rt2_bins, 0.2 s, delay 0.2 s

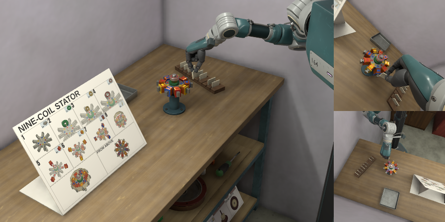R 312 -464 972, 2 -3 -100, 73 -68 3, 0, tips 15 42 124, 16 55 125, 6 45 64, -10 42 58, -22 41 52. Base. Camera 895 1049 1858, -25 -80 -55, -95 30 -1

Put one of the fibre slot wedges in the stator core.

0 131 132 124 129 128 129 255 128 128 128 128 128 128 128 128 128 128 128 128 128 128 128 128 128 128
